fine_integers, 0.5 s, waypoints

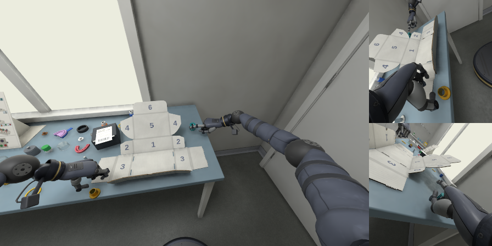R 650 -178 8, 10 36 -93, 23 90 37, 0, tips 30 83 86, 27 143 97, 5 41 64, -10 37 59, -21 38 55. L 391 324 44, -1 2 -100, -50 86 2, 25, tips 16 -19 106, 16 -75 107, 6 -43 74, -10 -40 66, -22 -39 60. Base. Camera 135 -8 551, 76 -8 -65, -10 -99 0
64990,-17754,792,3877,30102,5809,0,2981,8304,8630,2672,14342,9671,543,4064,6404,-960,3744,5890,-2084,3776,5470,39096,32416,4426,8203,-30315,-377,2462,1620,-1935,10614,1632,-7474,10739,617,-4320,7414,-1005,-4013,6605,-2153,-3862,5988,0,0,0

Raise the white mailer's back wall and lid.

64988,-17786,767,3881,30081,5814,0,2977,8312,8585,2681,14338,9677,546,4057,6404,-982,3775,5937,-2056,3798,5569,36751,33488,3957,8384,-30203,-409,2429,1613,-1916,10616,1631,-7479,10734,618,-4321,7425,-1018,-4046,6611,-2107,-3856,6007,3,0,2
